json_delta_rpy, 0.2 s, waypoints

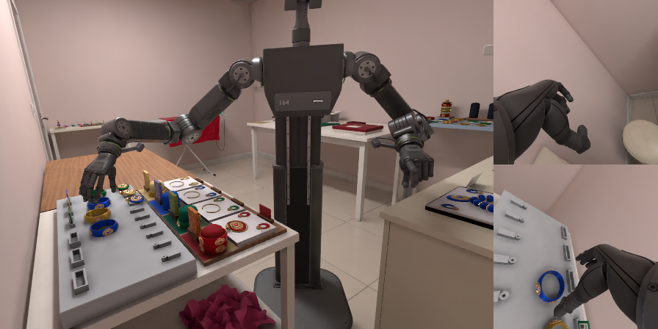R 440 -581 107, 10 -10 -99, 99 7 10, 81, tips 13 -10 103, 18 89 104, 3 90 105, -11 90 102, -24 88 86. L 454 231 124, 37 -6 -93, -91 16 -37, 32, tips 13 -9 91, 13 -70 92, 6 -37 62, -8 -34 55, -18 -33 49. Base. Camera 1123 -86 378, -96 -12 -27, -11 99 -5

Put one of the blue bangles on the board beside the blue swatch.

{"right": {"position": {"x": 7.3, "y": -9.2, "z": -43.3}, "rotation": {"roll": 4.6, "pitch": 4.6, "yaw": 0.2}, "thumb": {"thumb_x": 0.0, "thumb_y": 0.1, "thumb_z": 0.0}}, "left": {"position": {"x": 0.4, "y": -0.3, "z": -0.2}, "thumb": {"thumb_x": -0.1, "thumb_y": 0.0, "thumb_z": 0.6}, "index": {"index_x": 0.0, "index_y": -0.1, "index_z": 0.0}, "middle": {"middle_x": 0.0, "middle_y": 0.0, "middle_z": 0.1}, "ring": {"ring_x": 0.0, "ring_y": -0.5, "ring_z": -0.4}, "little": {"little_x": 0.1, "little_y": 0.0, "little_z": 0.0}}}
